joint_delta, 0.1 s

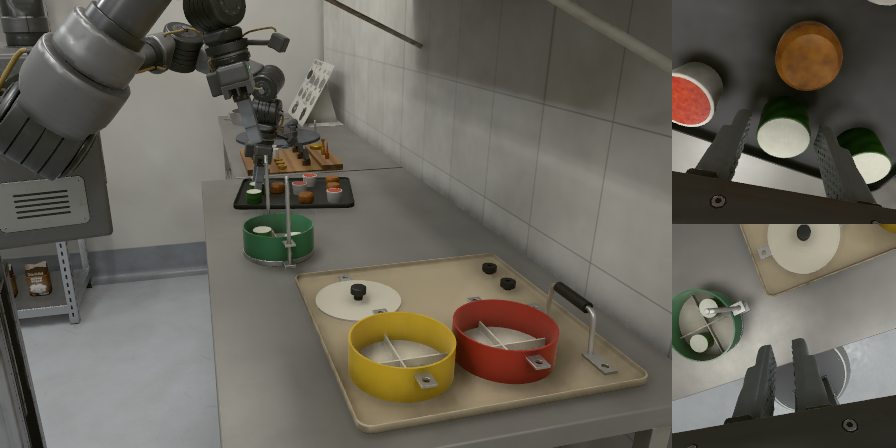R joints 141 17 -98 135 -69 29 46, 373 -121 293, 23 -7 -97, -28 -96 0, 16. L joints 104 44 -128 79 -73 19 -67, 523 466 32, -17 3 -98, -16 -99 0, 54. Torso joints 725. Base. Camera 133 -1055 484, 36 87 -35, 92 -38 0

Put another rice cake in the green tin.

R500500500499500500500500 L499499500498501501498480 B500500500
